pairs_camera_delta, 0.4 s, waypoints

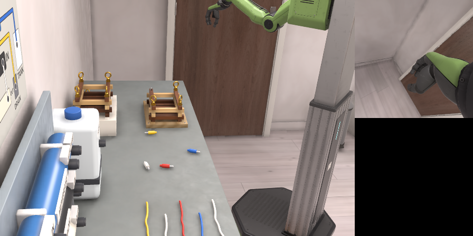R 199 -543 2408, -9 85 52, -61 -46 65, 30, tips 15 24 124, 24 69 125, 6 69 126, -10 40 66. Base. Camera 784, 5 -90 -43

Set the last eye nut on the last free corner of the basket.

position x=-3 y=+1 z=+4 rotation rx=-0.2 ry=+0.1 rz=-0.2 grip=+1 thumb thumb_x=+1 thumb_y=+0 thumb_z=+0 index index_x=+0 index_y=+0 index_z=+0 middle middle_x=+0 middle_y=+0 middle_z=+0 ring ring_x=+0 ring_y=+0 ring_z=+0 | base forward=+101 left=+0 turn_left=+0.0
